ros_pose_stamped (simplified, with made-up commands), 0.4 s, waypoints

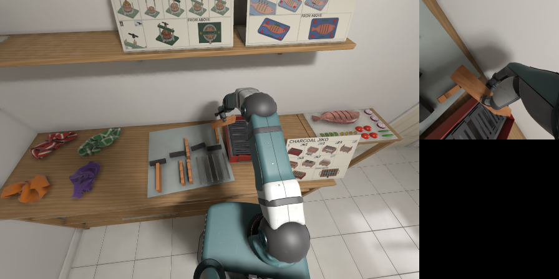R 714 174 188, -11 -17 -98, 89 42 -17, 14, tips 15 32 124, 21 61 126, 4 61 125. Base. Head 7 55. Camera 12 182 953, 57 7 -82, 12 -99 0
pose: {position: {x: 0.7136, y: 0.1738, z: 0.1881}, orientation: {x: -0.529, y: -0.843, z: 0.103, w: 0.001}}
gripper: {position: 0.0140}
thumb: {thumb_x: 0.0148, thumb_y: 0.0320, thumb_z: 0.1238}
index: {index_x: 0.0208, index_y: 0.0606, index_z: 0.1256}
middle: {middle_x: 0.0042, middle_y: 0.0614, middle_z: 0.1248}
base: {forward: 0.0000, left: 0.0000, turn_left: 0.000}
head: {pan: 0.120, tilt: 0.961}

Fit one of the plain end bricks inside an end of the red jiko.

pose: {position: {x: 0.7981, y: 0.0876, z: 0.1942}, orientation: {x: -0.626, y: -0.778, z: 0.054, w: -0.003}}
gripper: {position: 0.0000}
thumb: {thumb_x: 0.0152, thumb_y: 0.0444, thumb_z: 0.1205}
index: {index_x: 0.0199, index_y: 0.0491, index_z: 0.1217}
middle: {middle_x: 0.0048, middle_y: 0.0574, middle_z: 0.1235}
